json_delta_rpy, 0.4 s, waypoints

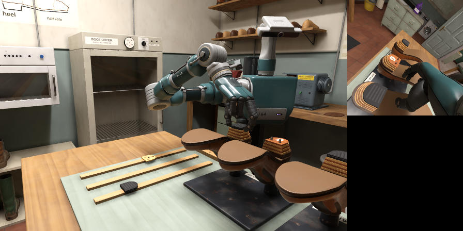R 470 -224 1036, 1 1 -100, 81 58 2, 54, tips 15 12 124, 24 81 126, 7 81 125, -10 40 66, -21 39 59. Base. Camera 1098 -396 1208, -97 -3 -23, -3 100 1

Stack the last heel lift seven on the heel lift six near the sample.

{"arm": {"position": {"x": -80.5, "y": -122.5, "z": -10.7}, "rotation": {"roll": -0.4, "pitch": 0.0, "yaw": 0.5}, "grip": 0.57, "thumb": {"thumb_x": 0.1, "thumb_y": 0.1, "thumb_z": 0.0}, "index": {"index_x": 0.0, "index_y": 0.2, "index_z": 0.0}, "middle": {"middle_x": 0.0, "middle_y": 0.1, "middle_z": 0.0}, "ring": {"ring_x": -0.1, "ring_y": 0.7, "ring_z": -0.6}, "little": {"little_x": 0.6, "little_y": 0.1, "little_z": 0.4}}}
